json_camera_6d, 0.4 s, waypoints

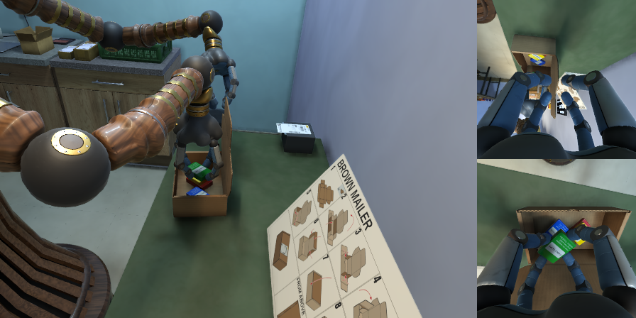R -117 28 922, -7 83 55, 62 -40 67, 42, tips 0 -30 179, 42 0 178, 0 31 178, -43 0 178. L -62 -189 1060, 12 99 -13, 53 5 85, 36, tips 0 28 179, 27 0 179, 0 -28 179, -28 0 179. Base. Camera 1453, 6 -83 -55
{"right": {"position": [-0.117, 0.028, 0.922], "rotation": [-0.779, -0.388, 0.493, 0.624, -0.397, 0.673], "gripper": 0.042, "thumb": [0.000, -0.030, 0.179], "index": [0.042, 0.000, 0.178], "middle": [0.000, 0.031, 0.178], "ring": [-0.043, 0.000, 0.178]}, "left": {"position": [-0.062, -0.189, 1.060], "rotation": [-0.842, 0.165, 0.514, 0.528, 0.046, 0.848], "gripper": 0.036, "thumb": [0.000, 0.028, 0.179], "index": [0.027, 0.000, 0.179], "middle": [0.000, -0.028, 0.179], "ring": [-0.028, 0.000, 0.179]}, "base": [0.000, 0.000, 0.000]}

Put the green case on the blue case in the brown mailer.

{"right": {"position": [-0.119, 0.084, 0.959], "rotation": [-0.778, -0.389, 0.493, 0.624, -0.396, 0.674], "gripper": 0.027, "thumb": [0.000, -0.020, 0.174], "index": [0.027, 0.000, 0.173], "middle": [0.000, 0.017, 0.171], "ring": [-0.028, 0.000, 0.173]}, "left": {"position": [-0.062, -0.189, 1.061], "rotation": [-0.842, 0.165, 0.514, 0.527, 0.046, 0.848], "gripper": 0.036, "thumb": [0.000, 0.028, 0.179], "index": [0.028, 0.000, 0.179], "middle": [0.000, -0.028, 0.179], "ring": [-0.028, 0.000, 0.179]}, "base": [0.000, 0.000, 0.000]}
